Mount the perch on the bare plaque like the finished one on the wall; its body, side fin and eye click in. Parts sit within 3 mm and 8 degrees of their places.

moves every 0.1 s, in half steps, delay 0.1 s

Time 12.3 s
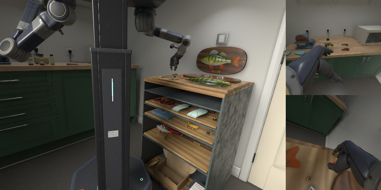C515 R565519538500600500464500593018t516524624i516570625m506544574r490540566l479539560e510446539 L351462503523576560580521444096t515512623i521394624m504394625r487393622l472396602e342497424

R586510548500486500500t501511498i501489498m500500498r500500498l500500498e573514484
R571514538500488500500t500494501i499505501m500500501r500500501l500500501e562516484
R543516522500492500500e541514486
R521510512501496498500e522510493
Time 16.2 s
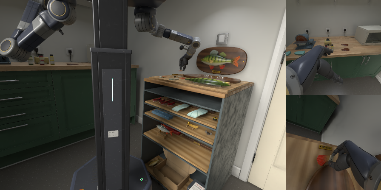C515 R586519547500600500476500597008t515531624i515565625m506544564r490541557l479541552e527447535 L351462503523576560580521444096t515512623i521394624m504394625r487393622l472396602e343497424

R554498459500570500500r500502499l500501499e497490501
R554498459500570500500e497488501
R554498459500570500500e497492501
R554500459500570500500e491494503
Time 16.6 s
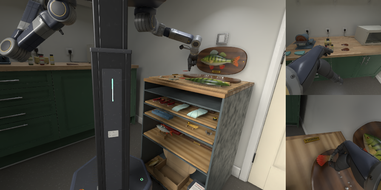C515 R598519539500600500528500596009t515531624i515565625m506545563r490543556l478542551e527445535 L351461504523576560580521444096t515512623i521394624m504394625r487393622l472396602e343497424

R551500460498570499500e491498503
R553498461498570499500e491500503
R553498461498570499500e493504503
R553498461499570497500e493504503
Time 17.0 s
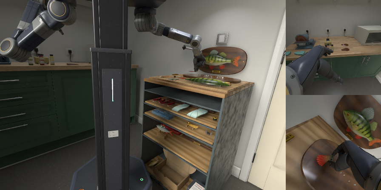C515 R610519530500600500574500568009t515531624i515565625m506545563r490543556l478542551e526444535 L351461503523576560580521444096t515512623i521394624m504394625r487393622l472396602e343497424

R553498461499570497500e500502500
R554500459500570500500
R556500460500572500500
R555500462498570499500
